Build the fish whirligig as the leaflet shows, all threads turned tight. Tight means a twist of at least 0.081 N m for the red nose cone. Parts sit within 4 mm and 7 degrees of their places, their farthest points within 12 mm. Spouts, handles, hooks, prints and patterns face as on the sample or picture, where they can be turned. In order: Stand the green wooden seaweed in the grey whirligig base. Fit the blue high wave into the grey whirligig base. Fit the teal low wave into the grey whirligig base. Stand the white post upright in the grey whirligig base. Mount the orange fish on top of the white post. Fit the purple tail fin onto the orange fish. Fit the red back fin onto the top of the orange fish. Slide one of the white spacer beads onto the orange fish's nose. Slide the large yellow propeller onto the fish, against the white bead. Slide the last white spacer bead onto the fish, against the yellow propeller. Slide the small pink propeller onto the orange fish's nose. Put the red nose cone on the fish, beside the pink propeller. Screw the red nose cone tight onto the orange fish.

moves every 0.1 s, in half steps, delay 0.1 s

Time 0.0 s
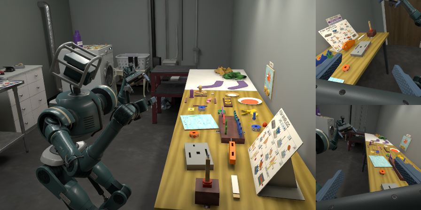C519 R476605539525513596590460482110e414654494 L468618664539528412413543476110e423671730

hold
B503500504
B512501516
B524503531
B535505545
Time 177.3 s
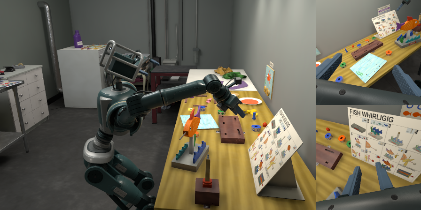C519 R582617529563572529542501409032e474597512 L488603716575528441435543438110e422657761

B487513463
B482518448
B480520441
B480520440
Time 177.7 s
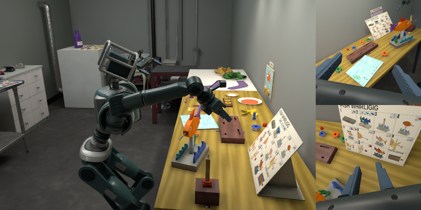C519 R565617519566572523532501405032e457597512 L491603714569528433429543445110e430657766

B483518448
B487514460
B493508478
hold
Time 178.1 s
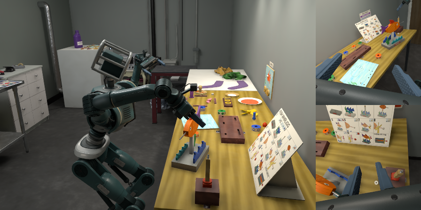C519 R536616506569572511516501401032e429597517 L495603711557528423420543458110e444657772

hold
hold
hold
hold
hold
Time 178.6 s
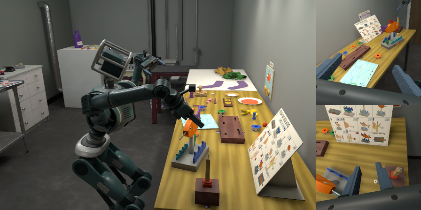C519 R536617506569572511516501401032e428597518 L496603711557528423420543458110e445657772

R500504500
R500512500
R500530500
R500550500
R500572500
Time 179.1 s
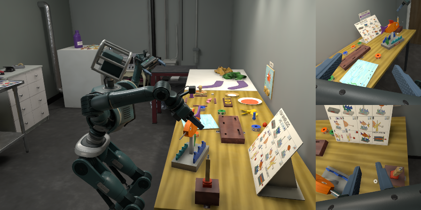C519 R536620506569572511516501401032e427598517 L496603711557528423420543458110e445657772

R500588500499498498500
R500598500
R500602500500500500500
R498600501
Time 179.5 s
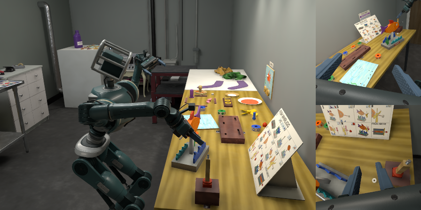C519 R536638506569571511516500401032e424606513 L496603711557528423420543458110e445657772

R498592501
R500578500
R500562500
R500542500
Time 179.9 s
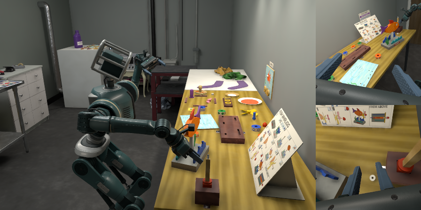C519 R536658506569572511516500401032e423613510 L496603711557528423420543458110e445657772

R500524500
R500510500
hold
hold
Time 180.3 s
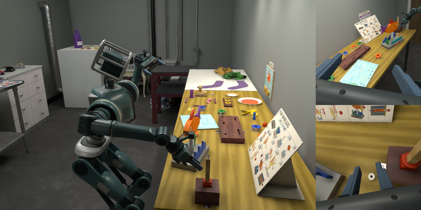C519 R536665506569572511516500401032e424615510 L496603711557528423420543458110e445657772

R500502503
R498506504
R498516507
R498526507502500499500
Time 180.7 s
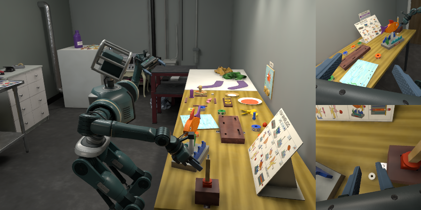C519 R536666507569572511516500401032e424615510 L496603711557528423420543458110e445657772

R499534506
R500540503
R500540500
R500536500
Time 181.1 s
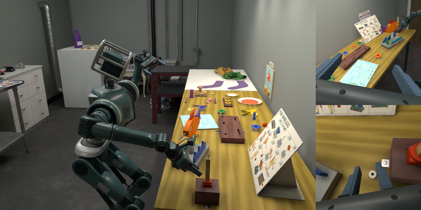C519 R535674508569571512516500401032e424617509 L496603711557528423420543458110e445657772

R500526500
R500516500
R500508500
hold
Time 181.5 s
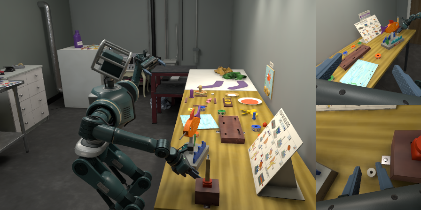C519 R535679508569571512516500401032e425619509 L496603711557528423420543458110e445657772

hold
R500502500
R500506500
R500510500499498498500
R500514500
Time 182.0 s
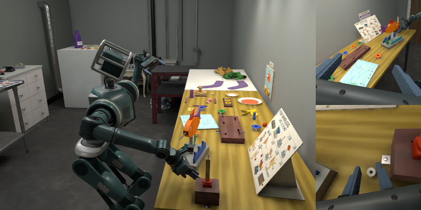C519 R535680508569571512516500401032e426619509 L496603711557528423420543458110e445657772

R500518500
R500518500
R500512500
R500508500
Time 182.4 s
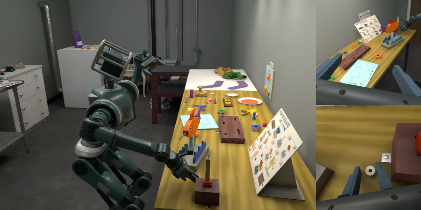C519 R535684508570571512517500401032e426620508 L496603711557528423420543458110e445657772

hold
hold
hold
R500500500e496510498
Re493524495
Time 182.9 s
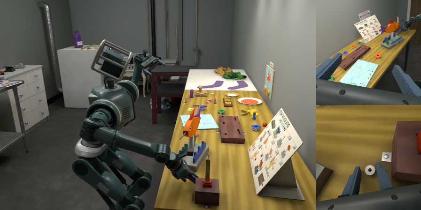C519 R535684508570571512517500401032e426620508 L496603711557528423420543458110e445657772

Re488530495
Re493528495
Re492524496
Re495524497
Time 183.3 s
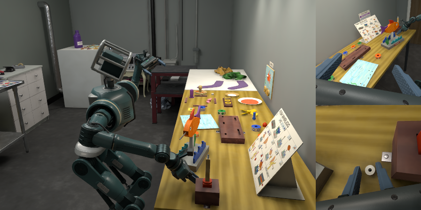C519 R535684508570571512517500401032e425626507 L496603711557528423420543458110e445657772

Re493520498
Re497520497
hold
hold
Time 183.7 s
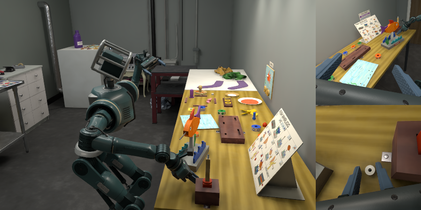C519 R535684508570571512517500401032e423631507 L496603711557528423420543458110e445657772

hold
hold
R500500500500500500468
hold
hold
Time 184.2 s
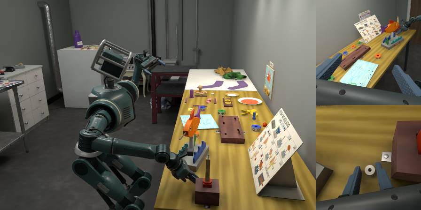C519 R535684508570571512517500401027e423631507 L496603711557528423420543458110e445657772

hold
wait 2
R500498500
R500494500
R500486500
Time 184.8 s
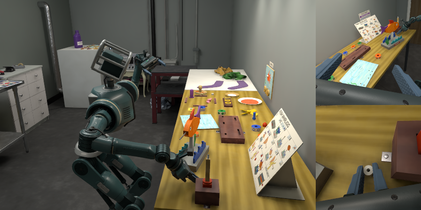C519 R535684508570571512517500401019e423631507 L496603711557528423420543458110e445657772

R500470500
R500456500
R496440501500502500500
R491432502503502500500
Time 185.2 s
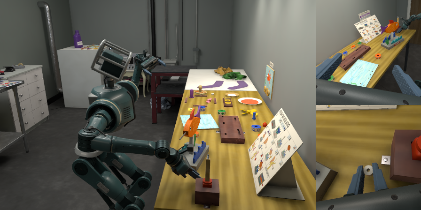C519 R535678508570571512517500401019e422630507 L496603711557528423420543458110e445657772

R478430505510506500500
R465432508516510497500
R451440510522514495500
R442446512526516494500
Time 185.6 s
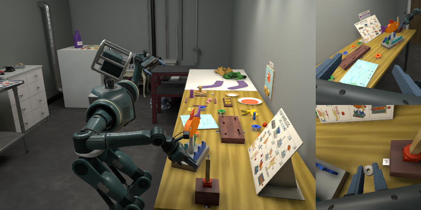C519 R530663509571569513512506401019e417633507 L496603711557528423420543458110e445657772

R439452514529518494500
R440458516530518496500
R443462513532516497500
R449466511533516496500
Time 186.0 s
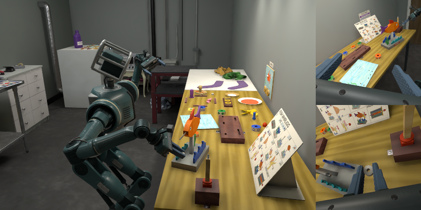C519 R517652511576563517499527404019e407647509 L496603711557528423420543458110e445657772

R456468510533516496500
R461470512534516498500
R465474511534516498500
R468478508534514498500
